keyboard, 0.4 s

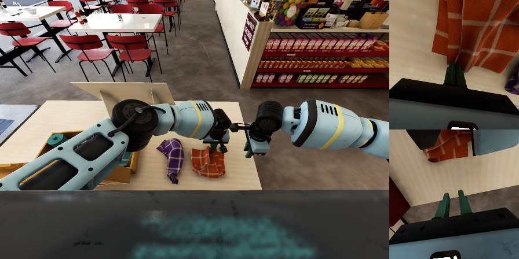R 216 508 287, 0 100 0, 2 0 100, 22. L 92 604 369, 0 100 6, -100 0 1, 2. Base. Head 0 52. Camera 623, 0 78 62, 100 0 0

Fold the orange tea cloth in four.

R> a5 f2 w5 z3 L> a9 r7 s2 l3
